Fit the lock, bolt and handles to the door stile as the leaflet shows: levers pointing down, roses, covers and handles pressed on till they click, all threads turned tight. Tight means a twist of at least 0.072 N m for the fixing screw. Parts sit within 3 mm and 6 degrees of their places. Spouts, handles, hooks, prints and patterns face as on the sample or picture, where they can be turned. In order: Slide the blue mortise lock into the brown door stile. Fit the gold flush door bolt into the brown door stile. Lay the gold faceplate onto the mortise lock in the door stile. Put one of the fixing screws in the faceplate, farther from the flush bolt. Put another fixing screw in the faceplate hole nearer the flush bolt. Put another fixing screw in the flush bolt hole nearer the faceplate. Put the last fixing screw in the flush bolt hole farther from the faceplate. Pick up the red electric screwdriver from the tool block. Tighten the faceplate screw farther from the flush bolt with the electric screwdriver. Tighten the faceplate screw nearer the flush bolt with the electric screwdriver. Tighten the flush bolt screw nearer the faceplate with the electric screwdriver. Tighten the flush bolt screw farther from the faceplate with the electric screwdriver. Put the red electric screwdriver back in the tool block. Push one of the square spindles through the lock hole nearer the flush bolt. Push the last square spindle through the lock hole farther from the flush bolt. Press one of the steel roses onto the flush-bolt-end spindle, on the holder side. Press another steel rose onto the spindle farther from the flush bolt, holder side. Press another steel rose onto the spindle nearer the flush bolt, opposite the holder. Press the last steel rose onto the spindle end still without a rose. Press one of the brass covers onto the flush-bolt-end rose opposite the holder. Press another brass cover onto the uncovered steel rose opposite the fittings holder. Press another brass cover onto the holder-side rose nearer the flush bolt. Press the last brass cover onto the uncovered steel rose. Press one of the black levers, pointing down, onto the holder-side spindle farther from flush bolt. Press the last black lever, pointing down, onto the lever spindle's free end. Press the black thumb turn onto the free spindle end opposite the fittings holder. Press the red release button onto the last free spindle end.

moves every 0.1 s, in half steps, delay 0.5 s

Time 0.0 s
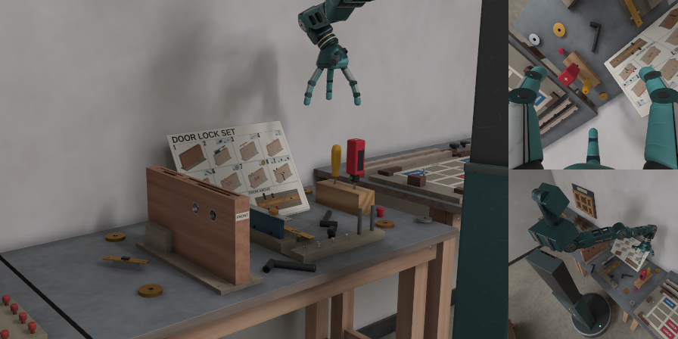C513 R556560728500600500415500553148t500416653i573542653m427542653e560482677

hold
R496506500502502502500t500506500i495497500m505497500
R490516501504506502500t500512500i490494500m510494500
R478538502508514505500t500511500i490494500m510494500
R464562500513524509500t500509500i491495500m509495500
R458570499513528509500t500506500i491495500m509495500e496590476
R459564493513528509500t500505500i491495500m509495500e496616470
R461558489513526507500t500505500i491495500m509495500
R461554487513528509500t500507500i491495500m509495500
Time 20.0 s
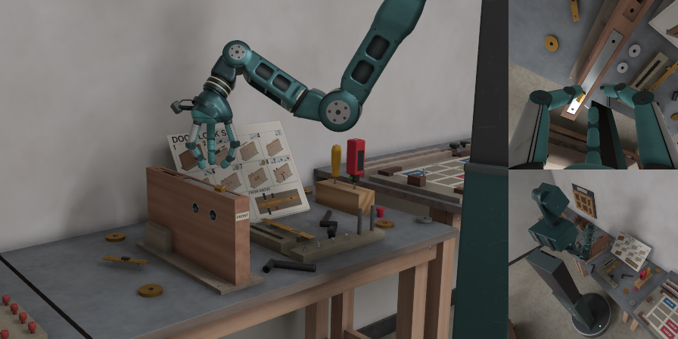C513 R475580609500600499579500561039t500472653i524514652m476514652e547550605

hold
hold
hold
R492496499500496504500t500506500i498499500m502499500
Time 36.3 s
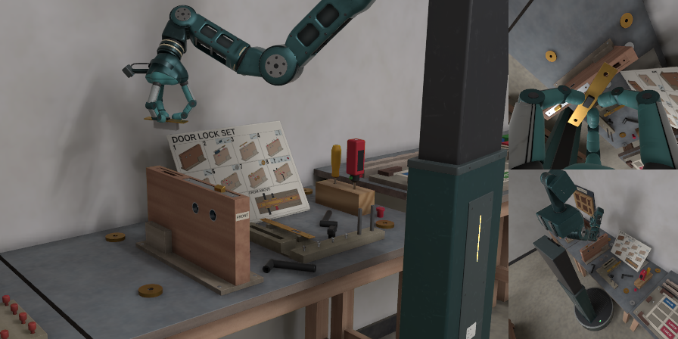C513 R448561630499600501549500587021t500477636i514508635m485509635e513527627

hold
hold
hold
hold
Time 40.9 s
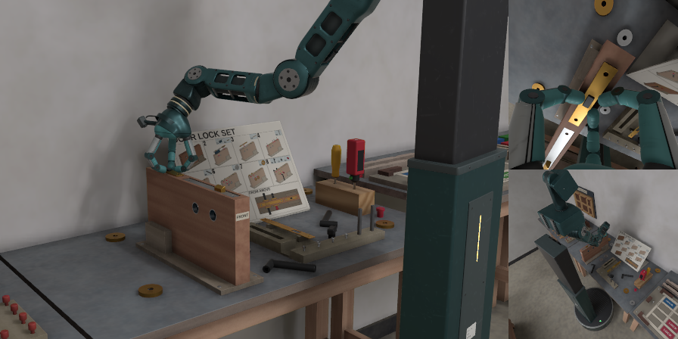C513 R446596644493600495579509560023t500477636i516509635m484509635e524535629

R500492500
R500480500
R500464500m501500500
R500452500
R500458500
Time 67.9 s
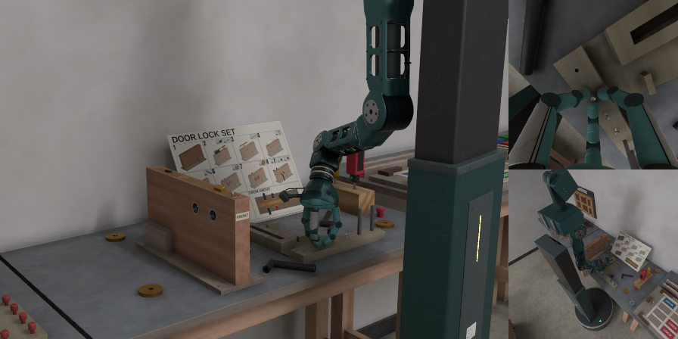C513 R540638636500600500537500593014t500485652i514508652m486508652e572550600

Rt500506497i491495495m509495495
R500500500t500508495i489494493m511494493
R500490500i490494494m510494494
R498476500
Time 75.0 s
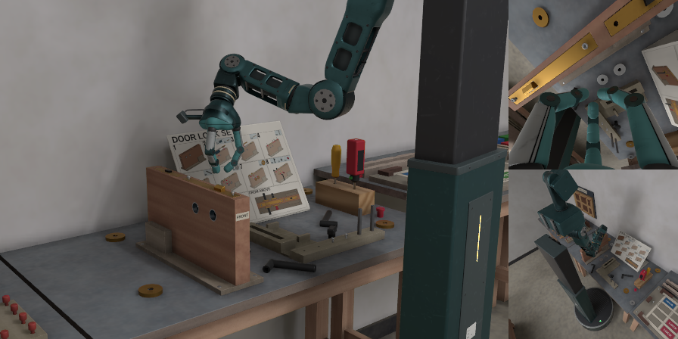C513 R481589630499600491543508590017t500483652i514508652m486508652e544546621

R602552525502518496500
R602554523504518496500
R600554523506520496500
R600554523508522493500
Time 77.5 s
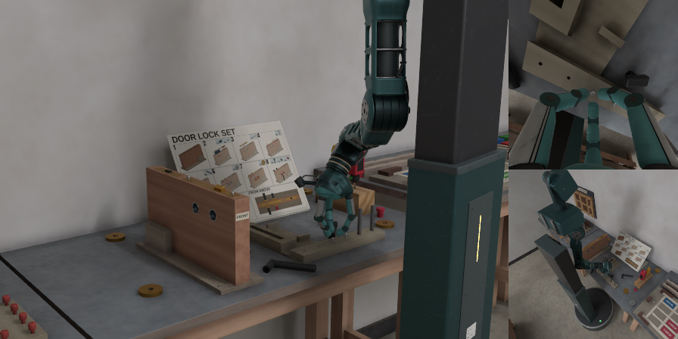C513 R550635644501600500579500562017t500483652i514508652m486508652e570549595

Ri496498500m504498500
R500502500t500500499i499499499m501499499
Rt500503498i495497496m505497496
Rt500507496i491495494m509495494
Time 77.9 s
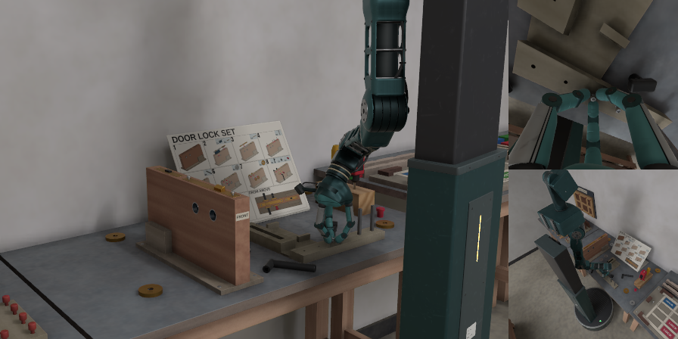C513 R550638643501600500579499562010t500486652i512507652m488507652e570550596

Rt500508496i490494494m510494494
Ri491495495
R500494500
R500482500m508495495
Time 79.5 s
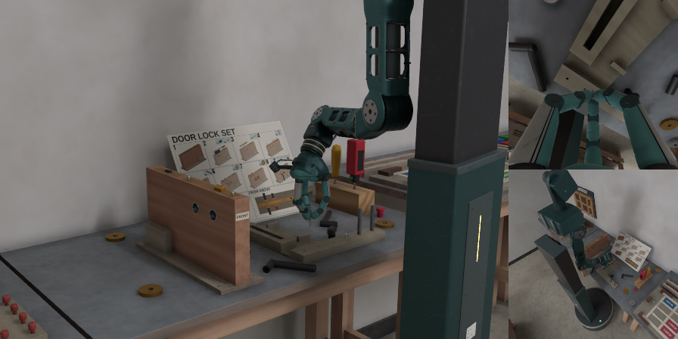C513 R532621643503600495570501571004t500489651i509505651m492505651e572550601

R401440493502502502500i492494496m508494496
R401438493504506502500i492494496m507494496
R403438491504508502500i492494495m508494495
R403440491504510502500i492494495m508494495
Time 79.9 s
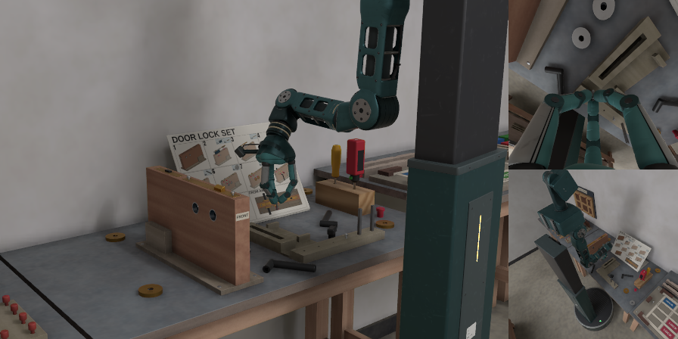C513 R511610641504600494564502577004t500489651i509505651m492505651e565550611

R401442491504512504500i492494495m508494495
R399442487504514504500t500508496i493494495m508494495
R401454485502516504500i493494495m508494495
R401470485500518504500i493494495m508494495
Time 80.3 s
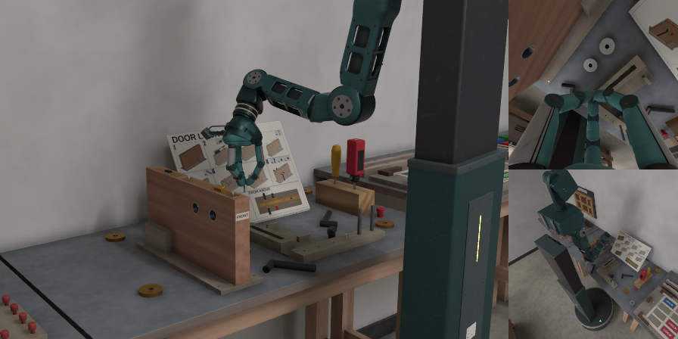C513 R490598640504600496564500576004t500489651i509505652m491505652e553548618

R419490488500516504500i493494495m507494495
R445508490502512502500i493493495m507494495
R474516496502508502500i493493495m507494495
R492514499i493493495m507494495
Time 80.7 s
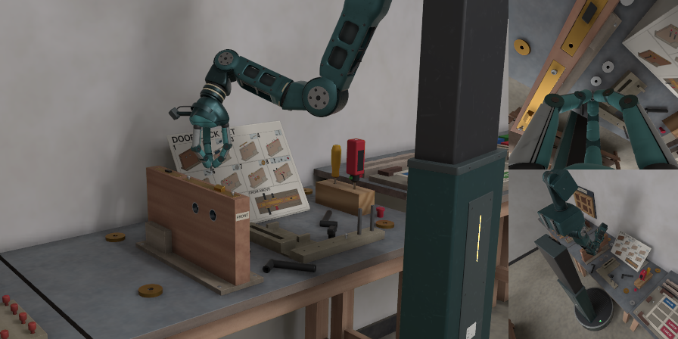C513 R470586638502600499570499571004t500489651i508505652m491505652e538544623

R500508500i493493495m507493495
Ri493493495m507493495
Ri493493495m507493495
R500502502i493493495m507493495
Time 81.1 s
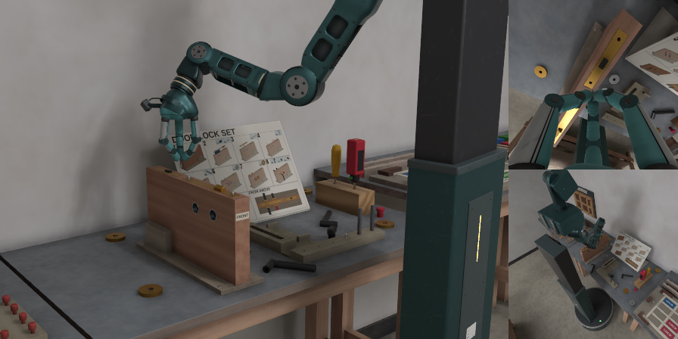C513 R453583635501600500578499563004t500489651i509505651m491505651e527538624

Ri493493495m507493495
Ri493493495m507493495
Ri493493495m507493495
R502502500i493493495m507493495
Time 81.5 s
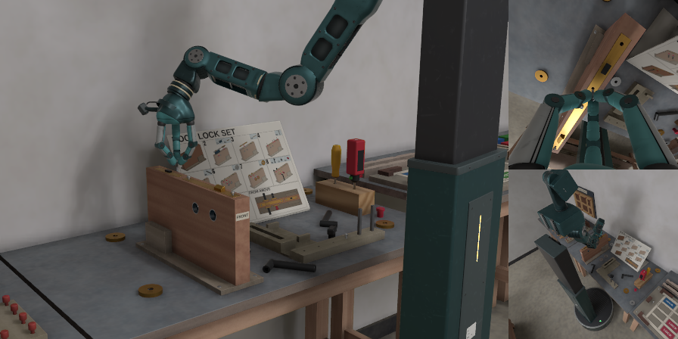C513 R452585635500600500579500561004t500489651i508505651m491505651e526538623

R502506500i493493495m507493496
R502510498i493493495m507493496
R500512500i493493496m507493496
R500512500i493493496m507493495
R500510500i493493496m507493495
R500508500i493493495m507493495
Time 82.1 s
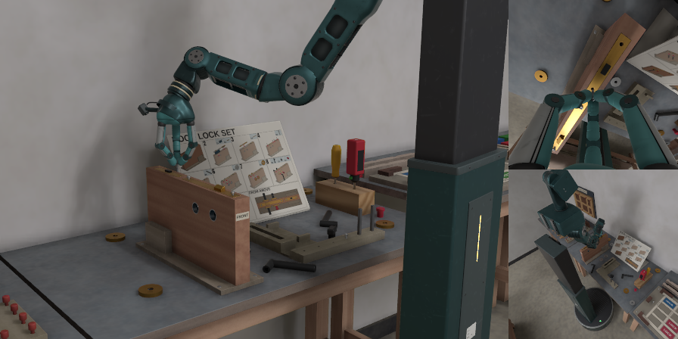C513 R452585635500600500579500561004t500489651i508505651m491505651e527538623

Ri493493495m507493495
Ri493493495m507493495
Ri493493495m507493495
Ri493493495m507493495
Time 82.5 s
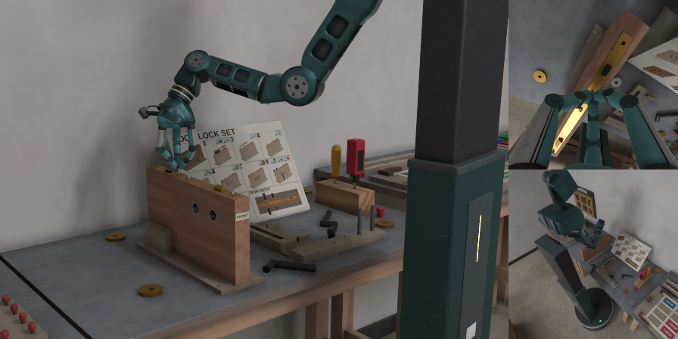C513 R452587635500600500579500561004t500489651i509505652m491505652e527538623

R500502500i493493495m507493495
R500504500i493493495m507493495
R500508500i493493495m507493495
R500510500t500508496i493493495m507493495
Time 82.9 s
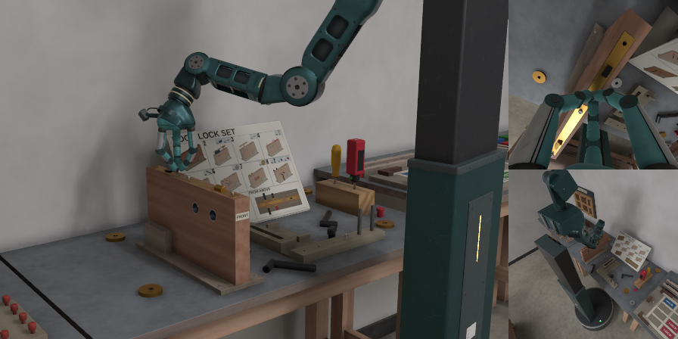C513 R452588635500600500579500562004t500489651i509505652m491505652e527538623

R502508500t500504498i496496498m503496498
Rt500499500i499500500m501500500
R500500500i501500500m499500500
Rt500499500i501501500m499501500
Rt500498499i502501499m498501499
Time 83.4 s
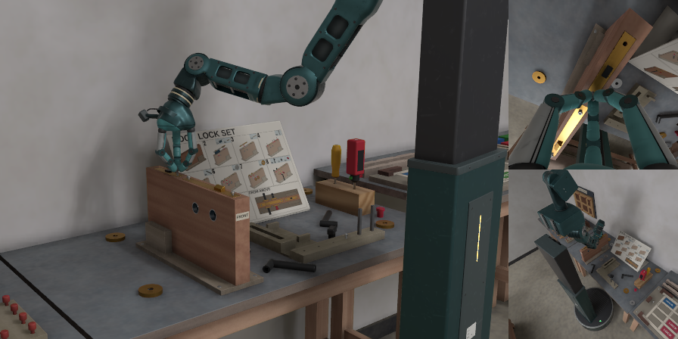C513 R452589635500600500579500562004t500489651i509505652m491505652e527538623

Rt500498500i502501500m498501500
Rt500498500i502501500m498501500
Ri503502500m497502500
R500494500
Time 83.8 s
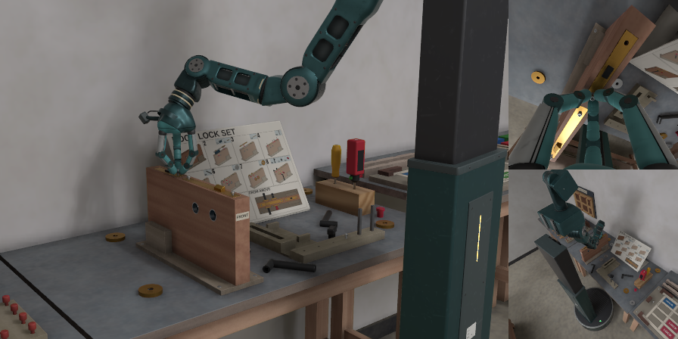C513 R452590635500600500579500561007t500487652i509505652m490506652e528539623

R500482500t500499501m498501501
R512470503498498500500t500498501i502501501
R532466506494494502500m499501501
R563480512492492503500
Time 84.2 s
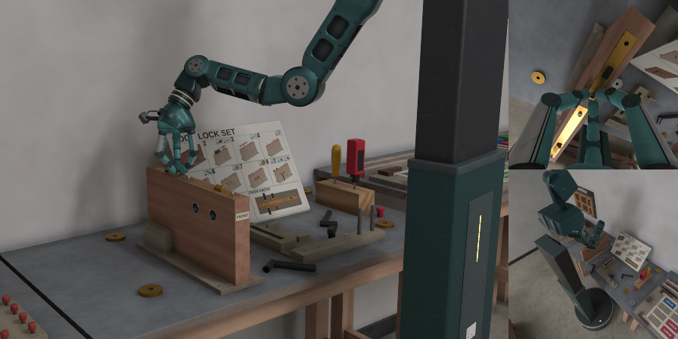C513 R452590635500600500579500561011t500485651i511507652m488507652e527539623

R591504518492492503500
R610526520492492501500
R612538518492494499500
R609542516492494499500
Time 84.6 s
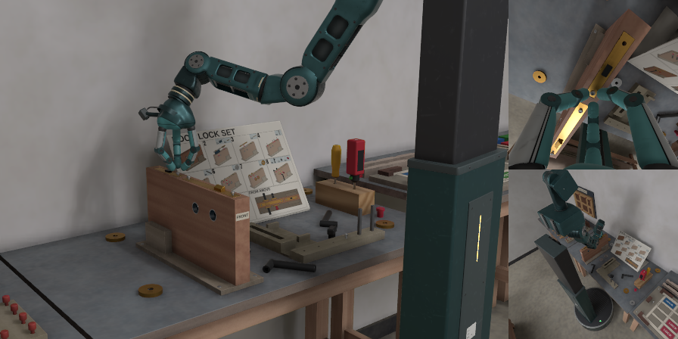C513 R452587635500600500579500562016t500484652i514508652m486508652e528539623

R609544514494496498500
R609546512496498498500
R609546512496502498500
R607546513498504498500
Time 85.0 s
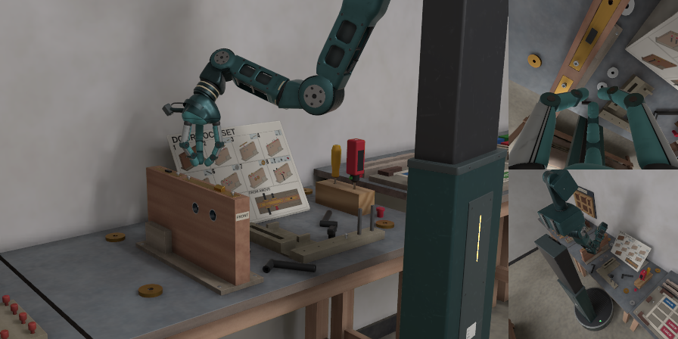C513 R469587638498600495575505566017t500483652i515508653m485509653e540544623

R607546517500506498500
R608546519502510498500
R608544521504514498500
R608544521506516496500
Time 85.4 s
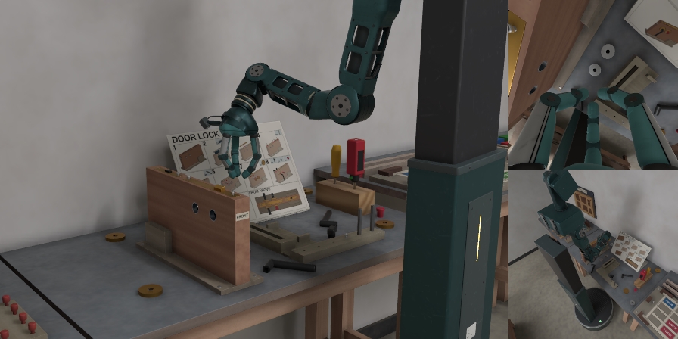C513 R492595641498599490573508568017t500483652i515508653m485509653e557549618

R608544521508518493500
R608544521508520493500
R610544520508520493500
R605546517508520495500
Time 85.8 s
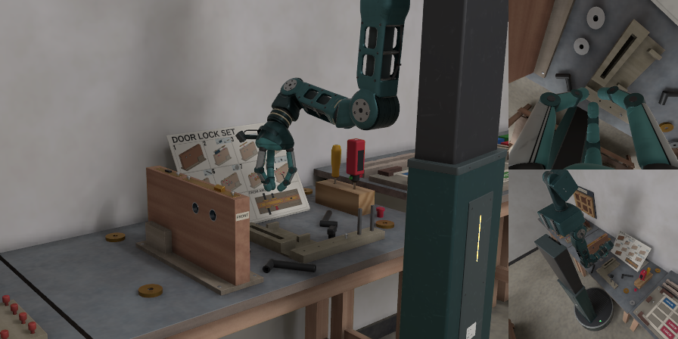C513 R514605644498599489576509564017t500483652i515509653m485509653e568550609

R599550513508522495500
R579548511508518495500
R553540508506512496500
R528530506504506498500
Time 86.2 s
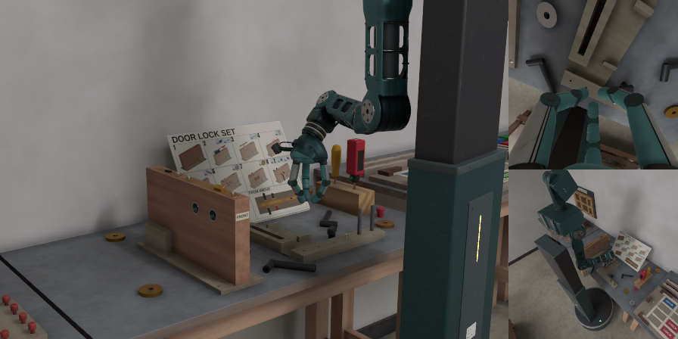C513 R536614648499600493584505554017t500483652i515509653m485509653e571550599

R512518505
R504508504
R500504502
hold
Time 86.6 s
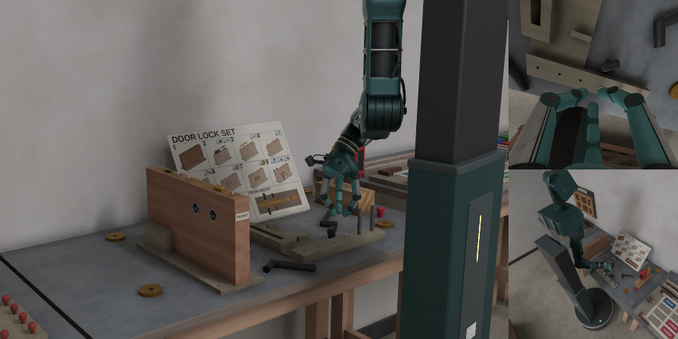C513 R556623651499600498591502542017t500483652i515509653m485509653e567549596

hold
hold
R500512500
R500526498502500500500
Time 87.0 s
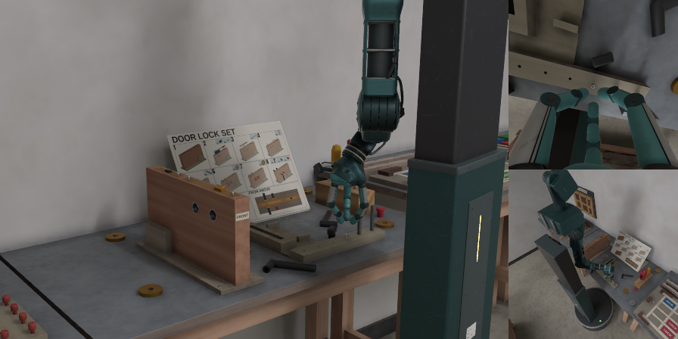C513 R560628651500600499592500540017t500483652i515509653m485509653e567550597

R500536498
R500538496
R500534498
R500526498t500503500i497498500m503498500
R500516500t500505500i495497500m505497500
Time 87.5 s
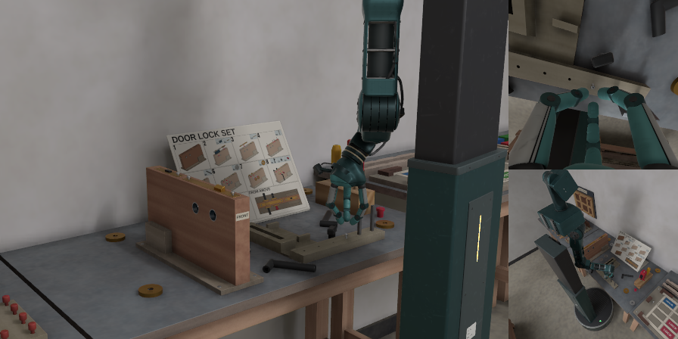C513 R560629651500600499592500540017t500483652i515509653m485509653e567550597

Rt500505500
R500502500t500505500i495497500m505497500
Rt500505500i495497500m505497500
Rt500501499i498499499m502499499
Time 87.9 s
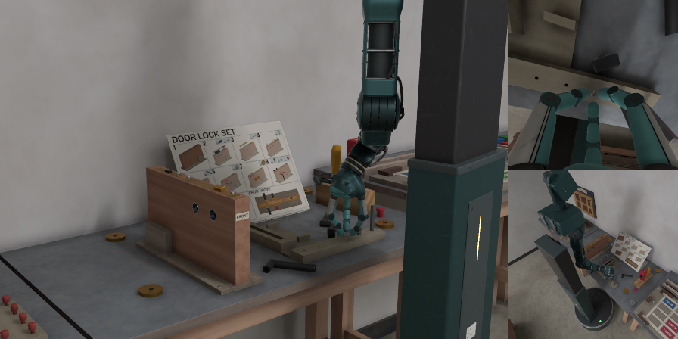C513 R560636651500600500592500540017t500483652i515509653m485509653e567550599

Rt500503497i494497496m506497496
Rt500507496i490494494m510494494
Rt500509496i489494493m511494493
R498500500
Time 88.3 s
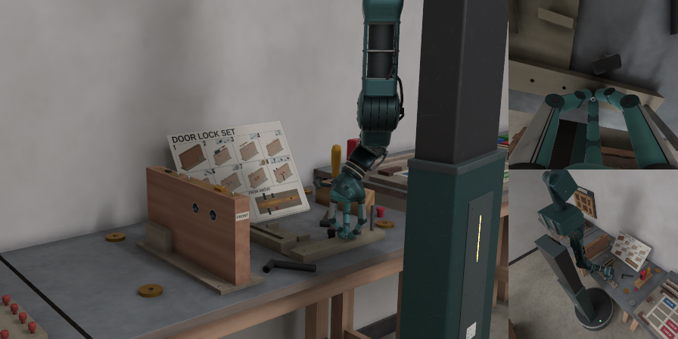C513 R560638651500600500592499540007t500488653i510506653m490506653e567550600

R498490500
R498476500
R490464501500496502500
R476454504498490502500
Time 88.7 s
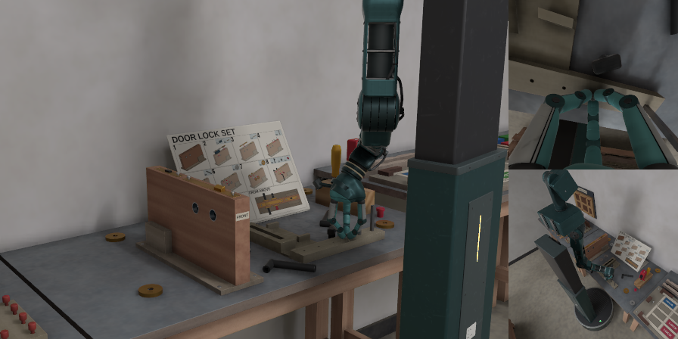C513 R560638651500600500592499540005t500489652i509505652m491505652e567550600

R449448510498484504500
R425444515496478506500
R409446516496476506500
R401448513496478506500
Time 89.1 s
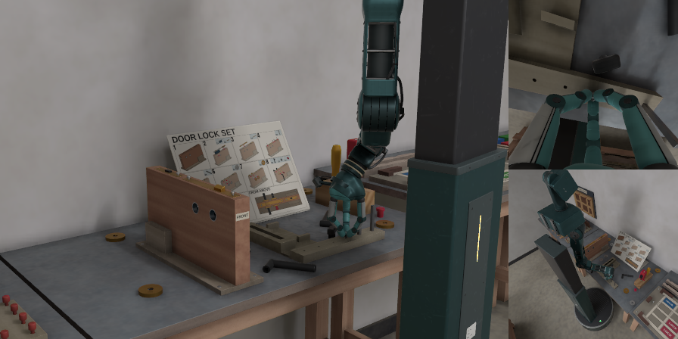C513 R559636651500600500592500540004t500489652i508505652m491505652e567550599

R396452509496480504500
R394452505496482504500
R392454503496486502500t500509495i491494495m509494495
R392456501496490502500
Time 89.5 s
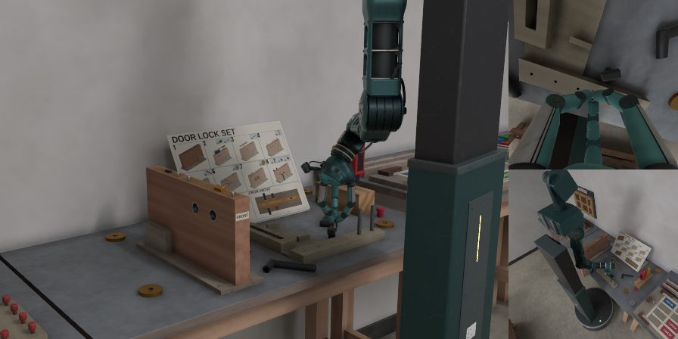C513 R550626653498600499587502549004t500489652i508505652m491505652e569550599

R392456499496494500500
R394456497498496498500i491493494m510493494
R394454497500500498500
R394454499500504498500i491493494m510493494
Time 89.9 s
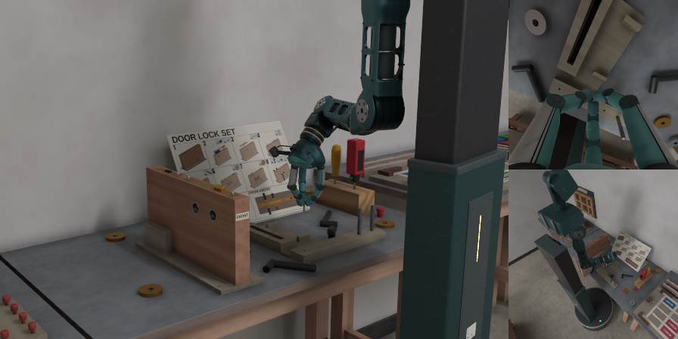C513 R529616655496600496579505561004t500489652i508505652m491505652e569550607

R394454499500506498500i491493494m510493494
R394454501502508498500i491493495m510493494
R396452501504510498500i491493495m510493494
R396452501504514498500i491493495m510493494
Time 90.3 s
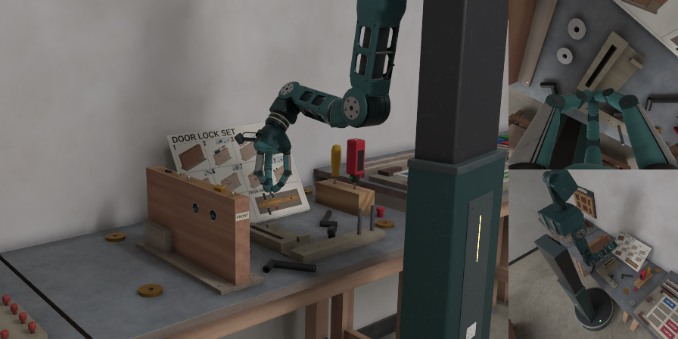C513 R507606654497600494575506566004t500489652i509505652m491505652e562550617

R396452499504514500500i491493494m509493494
R396454497502516500500i491493494m509493494
R395456495502516502500i491493494m509493494
R393462493504518502500i491493494m509493494
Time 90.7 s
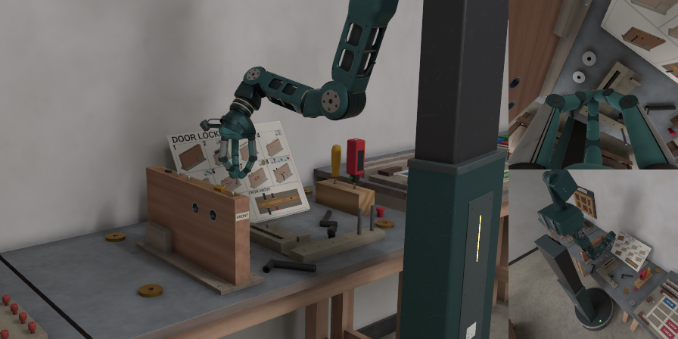C513 R485597654500600495578503563004t500489652i509505652m491505652e549546625

R397474491504518502500i491493494m509493494
R405488491504518502500i491493494m509493494
R433504495502514502500i491493494m509493494
R462514499502510502500i491493494m509493494
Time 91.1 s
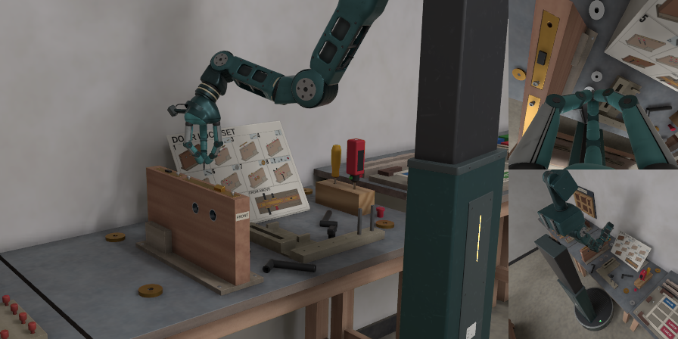C513 R464587654501600497584501555004t500489652i509505652m491505652e533539631

R486516501i491493494m509493494
R496510500i491493494m509493494
R500504500t500508496i491493494m509493494
R500502500i491493494m509493494
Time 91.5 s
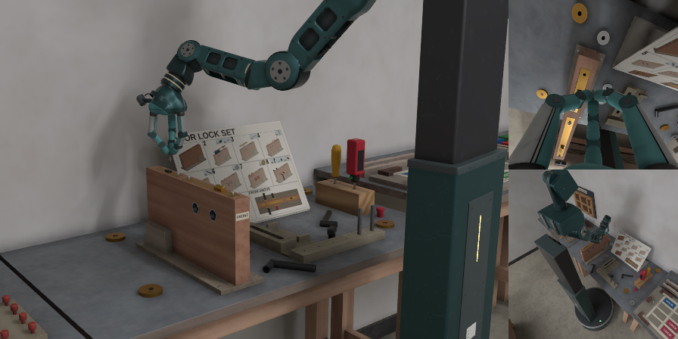C513 R443582653501600499590499544004t500489652i509505652m491505652e517529632

Ri491493494m509492494
Ri491493494m509492494
Ri491493494m509492494
Ri491493494m509492494
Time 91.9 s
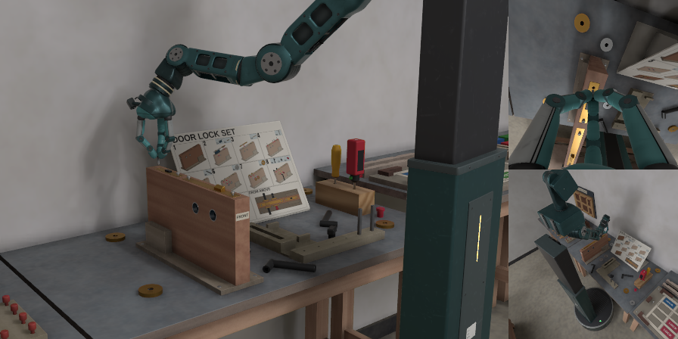C513 R437584653501600500592499540004t500489652i508505652m491505652e514526633

R502502500i491493495m509492494
R502506502i492493495m509492494
R502510502i491493494m509492494
R500512502i491493494m509492494
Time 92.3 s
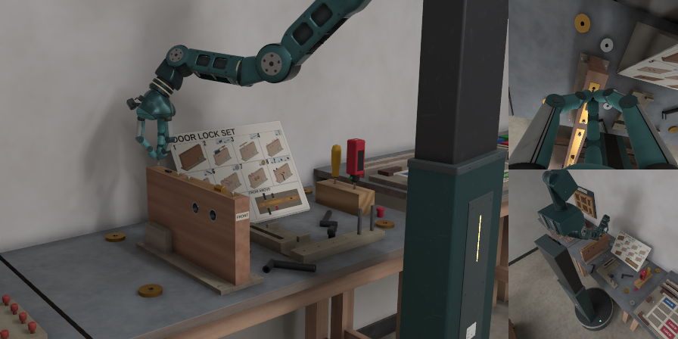C513 R437585653500600500592500540004t500489652i508505652m491505652e514526632

R500512502i491493494m509492494
R500510502i491493494m509492494
R500508500i491493494m509492494
R500506498i492493495m509492494
Ri492493495m509492494
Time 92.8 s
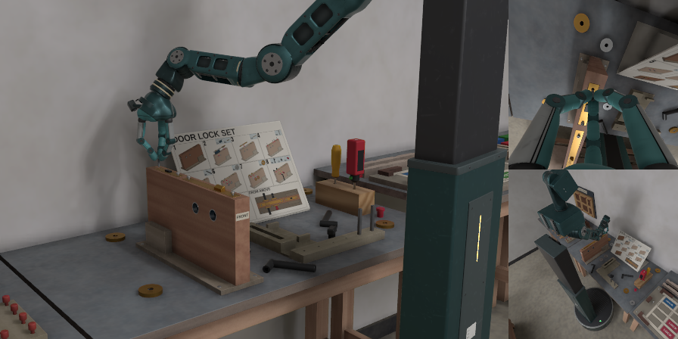C513 R438586653500600500592500540004t500489652i508505652m491505652e514526633

Ri492493495m509492494
Ri492493494m509492494
Ri492493494m509492494
R500502502i492493494m509492494
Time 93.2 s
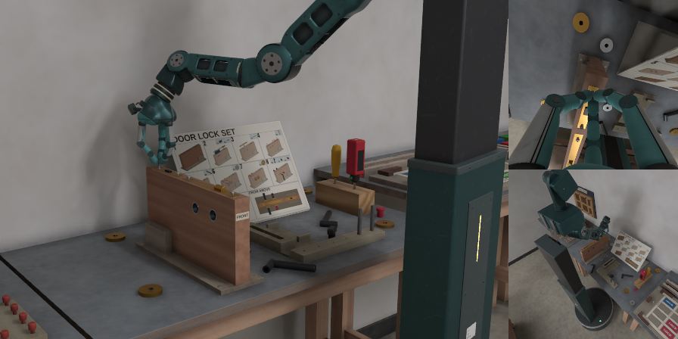C513 R438588653500600500592500540004t500489652i508505652m491505652e514526633

R500506502i492493495m509492494
R500510500i492493495m509492494
R500510500t500507497i494495497m507494496
Rt500502499i498498499m502498499
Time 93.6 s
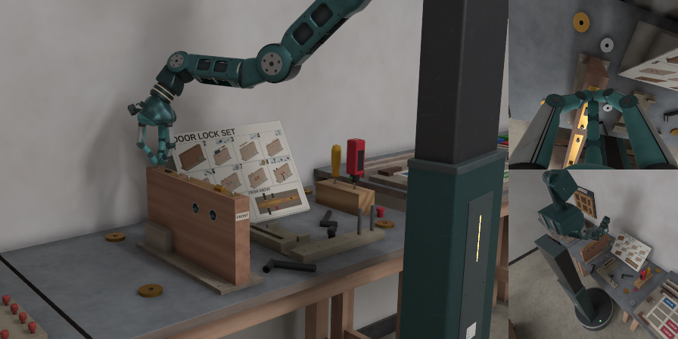C513 R438588653500600500592500540004t500489652i508505652m491505652e514526633

Rt500499500i500500499m499500500
Rt500499500i501500500m499501500
Rt500498499i501501499m499501499
Rt500498500i502501500m498501500
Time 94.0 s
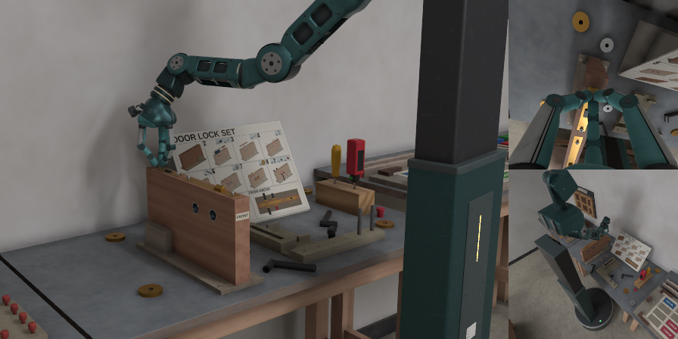C513 R438590653500600500592500540004t500489652i509505652m491505652e514526633

Rt500497500i503502500m497502500
hold
Rt500498500i502501500
Ri502501500m499501500
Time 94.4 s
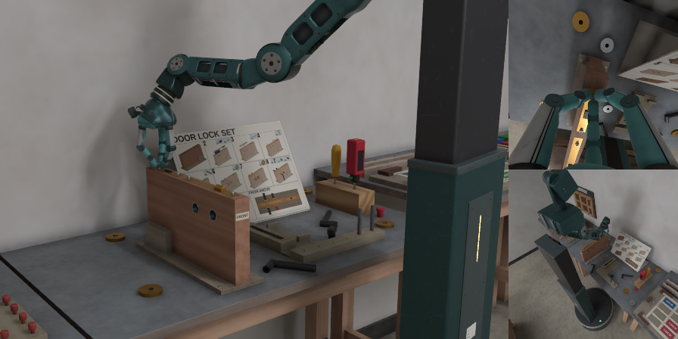C513 R438590653500600500592500540007t500488652i510506652m489506653e514526633

R500498500
R500488500
R502476500502500500500t500497500i503502500m497502500
R510464505508490499500t500491500i508504500m492504500
R523462512516480501500t500486500i512507500m488507500
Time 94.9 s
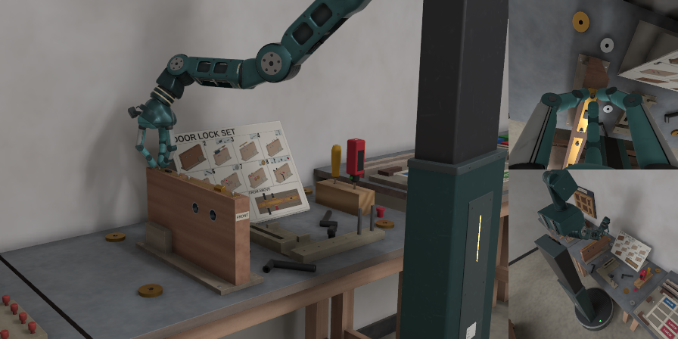C513 R438590653500600500592500540014t500484652i513507652m486508652e514526633

R540474531526464504500t500483500i515509500m485509500
R556490550533454508500t500483500i516509500m484509500
R567504570535448512500t500486500i513508500m487508500
R574512581537446511500
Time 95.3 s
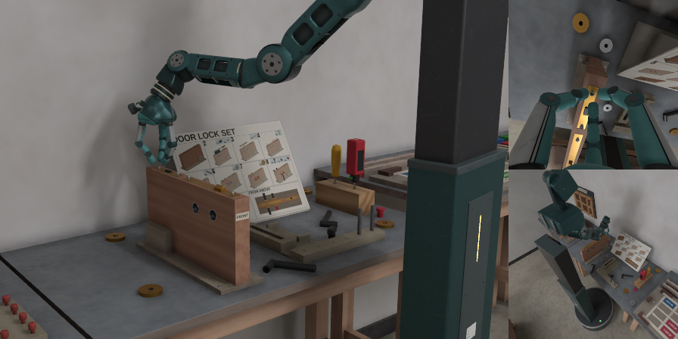C513 R438587653500600501592499540019t500482652i515509652m485509652e514526633

R576514587537444509500
R576512587539444507500
R578510585538444505500
R580510585540442499500
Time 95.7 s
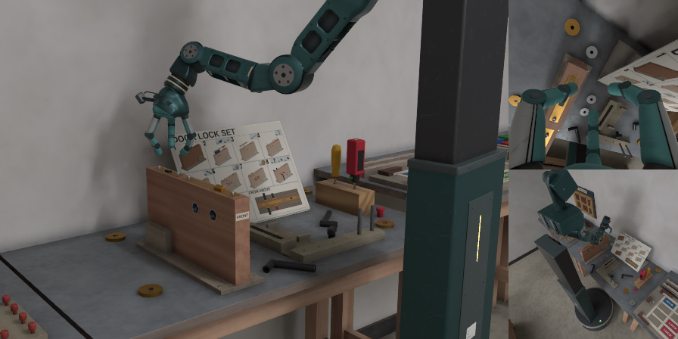C513 R447583661493598520578493562058t500462652i532519652m468519652e521532631

R582508585542442493500
R584506580541440485500
R586504578539438479500
R589502574534438474500
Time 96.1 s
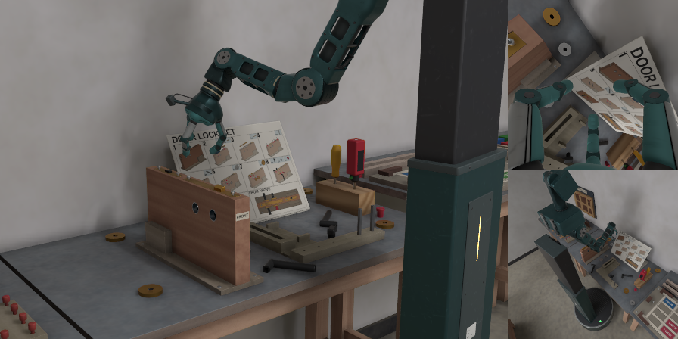C513 R462585679474589538549478584071t500456652i538522652m462522652e535540632

R593500570530440468500
R595496566526440464500
R597492563519442461500
R598490561515444459500
